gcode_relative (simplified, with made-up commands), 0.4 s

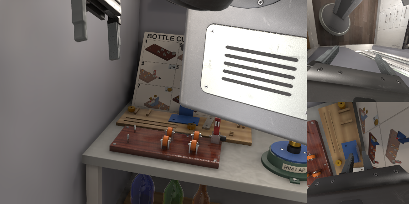R 520 -514 964, 30 13 -94, 41 -91 0, 25. L 392 45 1223, -41 34 -84, -19 88 44, 110. Camera -72 497 1358, 56 -75 -35, -79 -61 5

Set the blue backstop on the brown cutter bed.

T1 G91 G1 X5.8 Y2.4 Z-19.6
T2 G91 G1 X0.0 Y-0.1 Z0.0
